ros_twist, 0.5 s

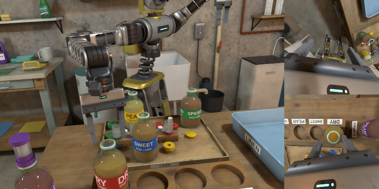R 347 -708 210, 24 -17 -96, -59 -81 -1, 67. L 383 128 427, 0 0 -100, 0 -100 0, 110. Base. Camera 717 -1050 529, -55 74 -38, 82 57 -5

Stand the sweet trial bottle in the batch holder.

right_twist: {linear: {x: -0.030, y: 0.213, z: 0.043}, angular: {x: 0.06, y: 0.09, z: -0.21}}
right_gripper: {position: 0.067}
left_twist: {linear: {x: 0.000, y: 0.000, z: 0.000}, angular: {x: 0.00, y: 0.00, z: 0.00}}
left_gripper: {position: 0.110}
cmd_vel: {linear: {x: 0.000, y: 0.000}, angular: {z: 0.000}}
